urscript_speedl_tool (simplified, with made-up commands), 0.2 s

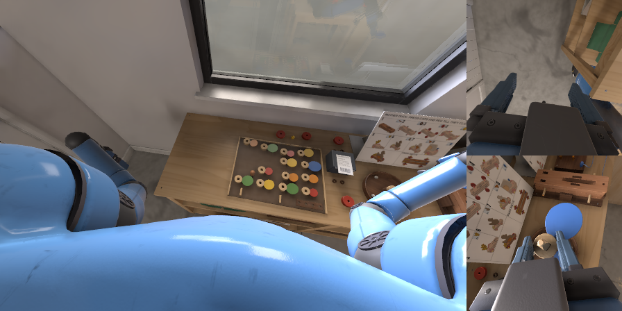R 827 556 228, 65 75 17, 24 1 -97, 42. L -605 732 340, 0 100 0, 99 0 -15, 94. Base. Camera 1650, 0 88 48, 100 0 0

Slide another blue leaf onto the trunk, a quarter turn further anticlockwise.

right: speedl(in_tool([-0.159, 0.005, 0.171, 0.00, 0.00, 0.00]), a=5)
right: rq_move(168)
left: speedl(in_tool([0.000, 0.000, 0.000, 0.00, 0.00, 0.00]), a=5)
left: rq_move(0)
set_base([0.000, 0.000, 0.00])
